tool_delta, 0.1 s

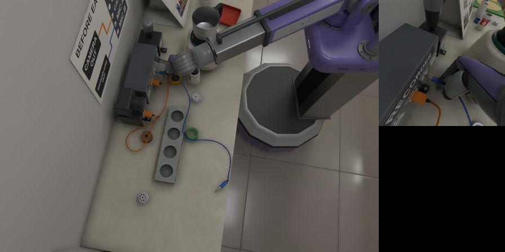R -80 1121 608, -41 89 -19, 16 28 95, 0, tips 15 39 121, 16 61 122, 7 32 74, -8 28 67, -17 30 58. Base. Camera 1169, 1 95 32, 100 -2 0

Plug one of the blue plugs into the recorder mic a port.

R500499498499495502500t506533480i507466484m500499497r500500498l500501500 B500500500
